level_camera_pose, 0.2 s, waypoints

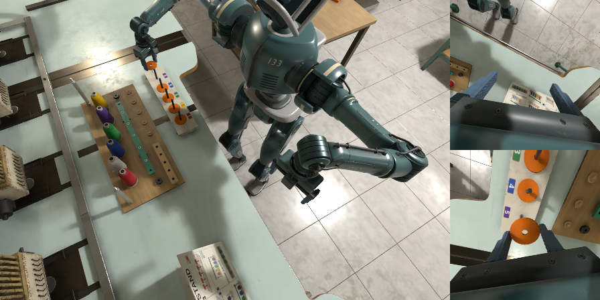R -346 935 956, -1 100 -1, -54 -1 -84, 58. L 201 683 240, 0 100 0, 68 0 -74, 110. Base. Camera 1068, 2 89 46, 100 -3 0
R413734489499600499446499416058 L550671310500600500568500426110 B500500500

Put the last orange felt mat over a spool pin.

R415735490500600499446499416056
